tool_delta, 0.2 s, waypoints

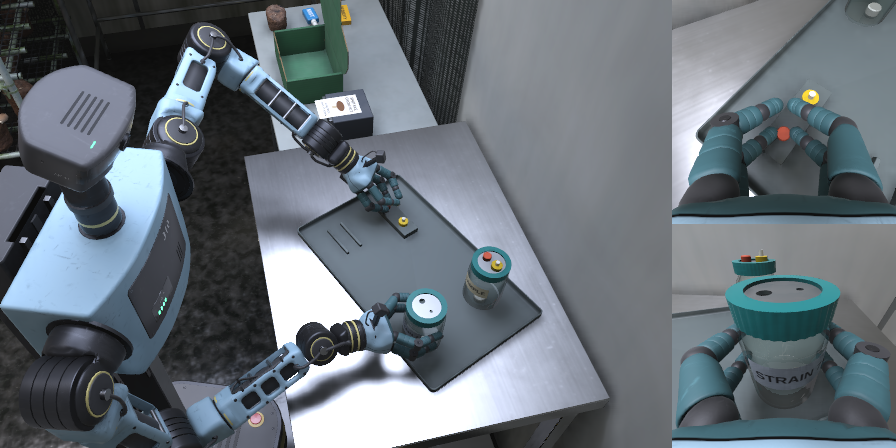R 160 1054 599, 94 17 30, 30 0 -95, 71, tips 19 -44 131, 19 43 131, -19 44 131, -19 -43 131. L 115 1073 929, 71 67 -23, -31 0 -95, 3, tips 19 11 129, 19 -9 129, -19 -15 130, -19 14 130. Base. Camera 1118, -1 78 63, 100 1 0

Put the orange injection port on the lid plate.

R500500500500500500485t500523498i499466493m499464493r499535493 L500500501500500500497t500499500i500502499m500508498r500492498 B500500500
